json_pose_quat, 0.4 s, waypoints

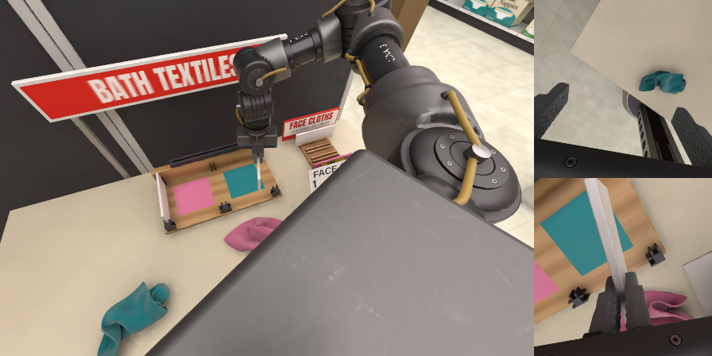R 446 -356 179, 0 0 -100, -67 -74 0, 7. L 496 394 525, 0 0 -100, 0 -100 0, 110. Base. Head -45 55. Camera 102 -51 729, 41 -41 -82, -71 -71 0
{"right": {"position": [0.446, -0.356, 0.179], "rotation": [0.002, 0.933, -0.360, 0.002], "gripper": 0.007}, "left": {"position": [0.496, 0.394, 0.525], "rotation": [0.000, -1.000, 0.000, 0.000], "gripper": 0.110}, "base": [0.000, 0.000, 0.000], "head": [-0.785, 0.960]}

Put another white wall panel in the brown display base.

{"right": {"position": [0.502, -0.260, 0.164], "rotation": [-0.003, 0.976, -0.216, 0.001], "gripper": 0.000}, "left": {"position": [0.496, 0.394, 0.526]}, "head": [-0.784, 0.960]}
